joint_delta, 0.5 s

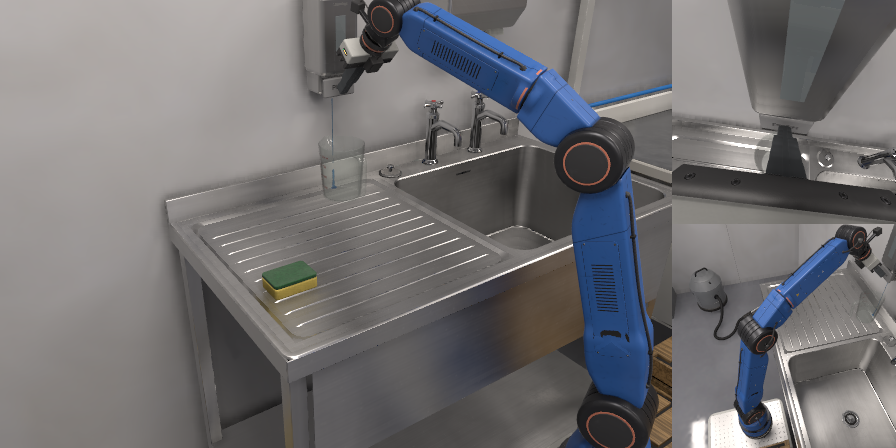R joints 67 10 58 -16 71 22, 500 -795 1184, 1 -70 -71, -100 -1 0, 0. Camera 1291 434 1550, -47 -76 -45, -85 53 -1

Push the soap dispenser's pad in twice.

R488467547486482517500
